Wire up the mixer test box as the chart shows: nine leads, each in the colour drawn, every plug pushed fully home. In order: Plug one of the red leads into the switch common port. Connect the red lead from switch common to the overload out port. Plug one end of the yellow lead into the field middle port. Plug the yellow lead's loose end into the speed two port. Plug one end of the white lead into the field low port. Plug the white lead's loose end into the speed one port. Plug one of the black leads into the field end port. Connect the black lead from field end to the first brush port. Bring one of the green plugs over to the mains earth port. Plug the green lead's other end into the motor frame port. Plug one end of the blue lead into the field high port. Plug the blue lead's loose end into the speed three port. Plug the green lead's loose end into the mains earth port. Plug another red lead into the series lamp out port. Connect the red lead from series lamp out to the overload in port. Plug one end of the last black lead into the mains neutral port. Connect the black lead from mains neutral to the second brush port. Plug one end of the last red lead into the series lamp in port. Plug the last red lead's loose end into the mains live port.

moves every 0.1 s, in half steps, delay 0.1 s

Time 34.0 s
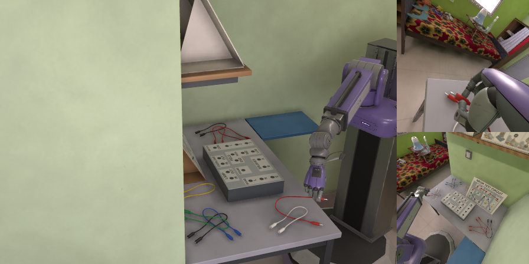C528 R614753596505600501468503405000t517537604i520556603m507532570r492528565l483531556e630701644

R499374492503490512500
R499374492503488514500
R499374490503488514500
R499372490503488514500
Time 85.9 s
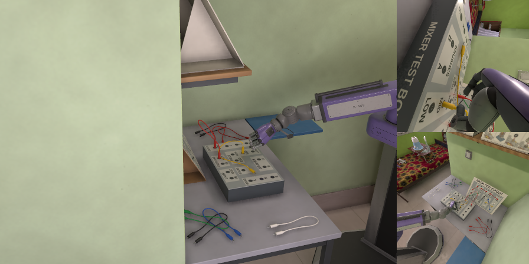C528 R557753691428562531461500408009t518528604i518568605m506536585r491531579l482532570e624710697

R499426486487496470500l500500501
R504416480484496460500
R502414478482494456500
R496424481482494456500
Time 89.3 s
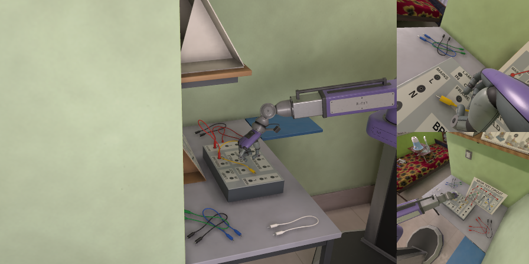C528 R553757660508599492411503454009t518528604i518568605m506536586r491531579l482532570e597702679

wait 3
R505510494500498500500
R507524487500496500500
R510534479500492500500
R512538477500490500500
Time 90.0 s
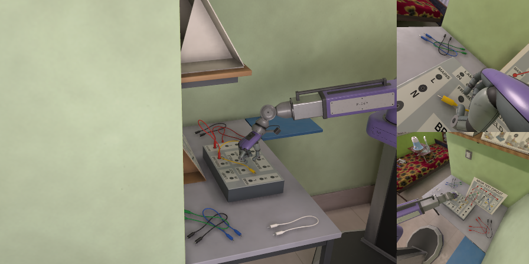C528 R554761657508599493413504451009t518528604i518568605m506536586r491531579l482532570e597706677

R510538483
R505534492500496500500
R502524498
R500514500
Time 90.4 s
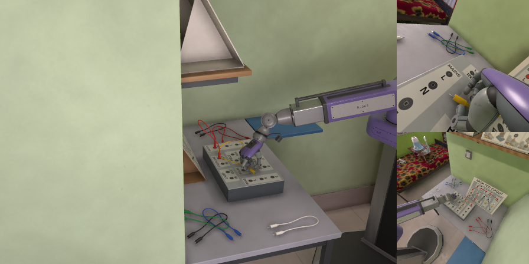C528 R555768655508599493415504448009t518528604i518567605m506536586r491531579l482532570e597712676

hold
hold
Rt500502500i500500501
Rt500505500i500497501
hold
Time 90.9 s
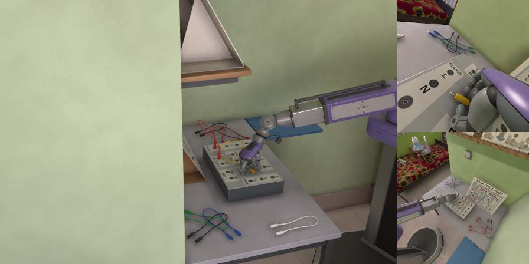C528 R555768655508599493415503448006t518530604i518566604m506536586r491531579l482532570e597712676

Ri500496501
Rt500502500i500496500
Ri500496500
Rt500502500i501496500
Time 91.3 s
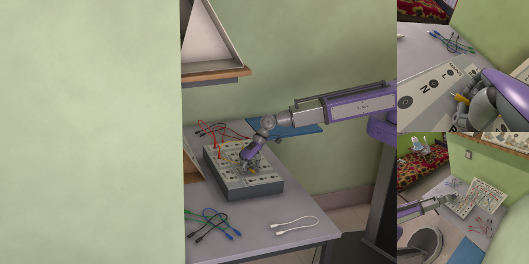C528 R555769655508599493415503448000t518534604i519561604m506536586r491531579l482532570e597712676

Rt500503500i501496500
Rt500503500i501496500
Rt500500499i500499499
Rt500502498i500497498m500499498r500499497l500500498
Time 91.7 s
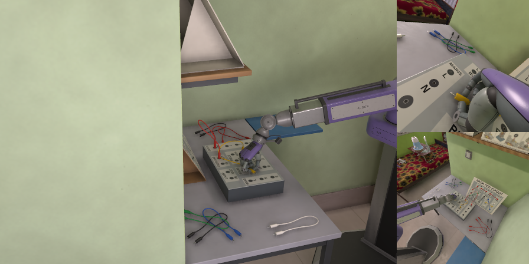C528 R555769655508599493415503448000t518535604i519558604m506536586r491531579l482532570e597712676

Rt500505497i500495497m501498496r500499496l501499496
R502502500m501498496r500499496
Rt501506498i501494498m500498496r500499496l502499496
Rm500498496r500499496l501499496
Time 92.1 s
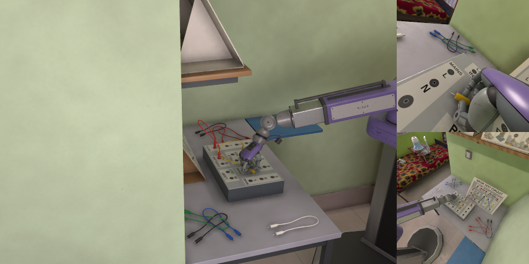C528 R555769655508599493415504448000t518536603i519558603m507534582r492530575l483531566e597712676

Ri501494497m500499496r500499496l501499496
Rm500499496r500499496l501499496
Rm500499496r500499496l501500496
Rm500499496r500499496
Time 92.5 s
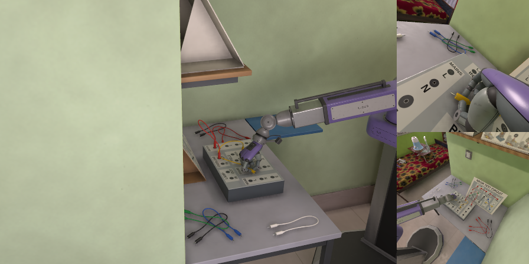C528 R555769655508599493415504448000t518537604i519558603m507533577r492529571l484530561e597712676

Rm500499496r500499496
Rm500500496r500500496l500501499
hold
R500498500t501510494i502490494
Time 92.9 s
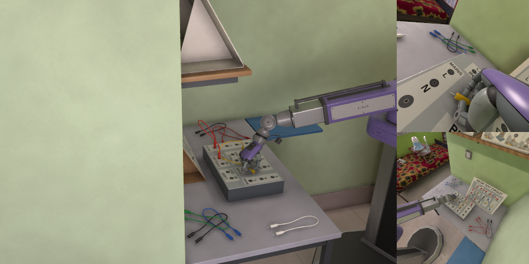C528 R555769655508599493415504448000t518537604i519558603m507532572r492528567l484531557e597712676

R500488500t502516490i503485490m500501500r500501498l500500501
R500474500t502517489i504484489m500501499r500501497
R502460502t502518489i504484489
R499444510504496502500t502518488m500500499l501500500
